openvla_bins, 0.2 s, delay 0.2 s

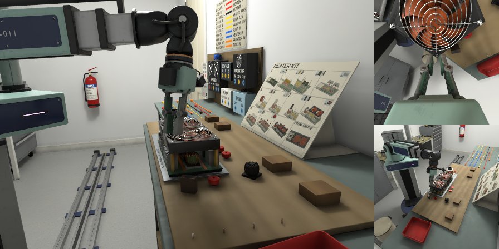R -32 7 574, -9 99 4, 84 10 -53, 15. Base. Camera 276, -3 -97 -24

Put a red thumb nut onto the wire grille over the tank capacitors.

128 115 165 131 107 117 61 128 128 128
